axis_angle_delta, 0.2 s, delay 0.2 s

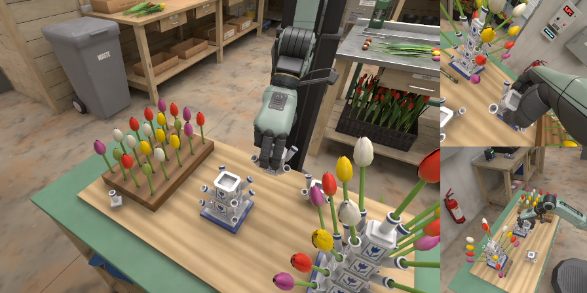R 572 49 1016, 1 0 -100, 100 -4 1, 47, tips 19 23 149, 30 89 150, 8 89 150, -13 51 68. Camera 1029 113 1431, -68 -32 -66, -41 91 -2

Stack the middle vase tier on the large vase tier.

position: 5.5 -7.7 0.0; rotation: 0.10 0.10 -0.99 3.2; gripper: 3.2; thumb: 0.1 1.9 -0.3; index: -0.1 -0.9 -0.1; middle: 0.0 -0.8 -0.2; ring: 0.0 0.0 0.0
